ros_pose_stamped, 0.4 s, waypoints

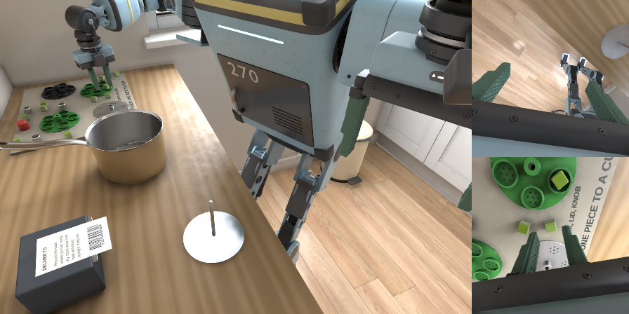R 240 -570 62, -1 -1 -100, -100 8 1, 34. L 343 369 303, 0 0 -100, 0 -100 0, 110. Base. Camera 626 392 506, -57 -52 -64, -67 74 -1
right_pose: {position: {x: 0.2401, y: -0.5696, z: 0.0623}, orientation: {x: 0.677, y: -0.736, z: 0.000, w: 0.004}}
right_gripper: {position: 0.0340}
left_pose: {position: {x: 0.3429, y: 0.3687, z: 0.3028}, orientation: {x: 1.000, y: 0.001, z: 0.001, w: 0.000}}
left_gripper: {position: 0.1100}
base: {forward: 0.0000, left: 0.0000, turn_left: 0.000}

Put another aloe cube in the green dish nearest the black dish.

right_pose: {position: {x: 0.2400, y: -0.5694, z: 0.0322}, orientation: {x: 0.679, y: -0.734, z: 0.000, w: 0.003}}
right_gripper: {position: 0.0270}
base: {forward: -0.0001, left: 0.0001, turn_left: 0.000}
